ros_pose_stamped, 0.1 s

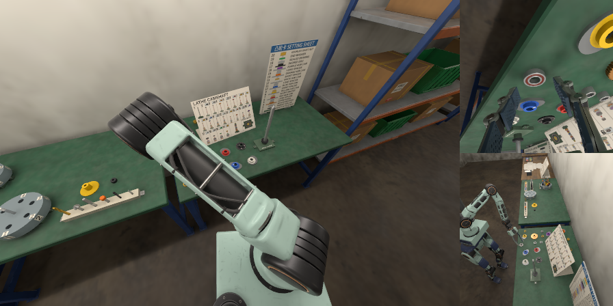R 434 153 49, 52 -25 -82, 42 91 -1, 62. Base. Camera -4 131 803, 62 -4 -78, -6 -100 0
pose: {position: {x: 0.4342, y: 0.1531, z: 0.0493}, orientation: {x: 0.202, y: 0.931, z: -0.068, w: 0.295}}
gripper: {position: 0.0618}
base: {forward: 0.0000, left: 0.0000, turn_left: 0.000}

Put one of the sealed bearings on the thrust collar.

pose: {position: {x: 0.4416, y: 0.1480, z: 0.0321}, orientation: {x: 0.203, y: 0.932, z: -0.065, w: 0.293}}
